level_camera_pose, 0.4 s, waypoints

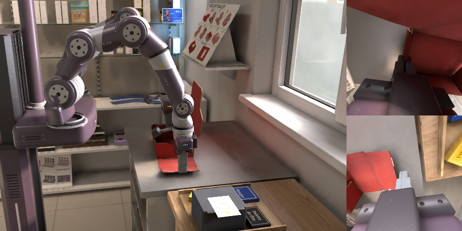R 36 552 1108, 1 100 2, 15 1 -99, 0. L -15 537 1476, 4 100 1, 15 0 -99, 9. Base. Camera 598, 0 31 95, 100 -1 0
R509638527501600502515501401000 L496634619504600501515500401009 B500500500

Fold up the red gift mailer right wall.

R509645530500600509515509401000 L496636619504600501515500401007
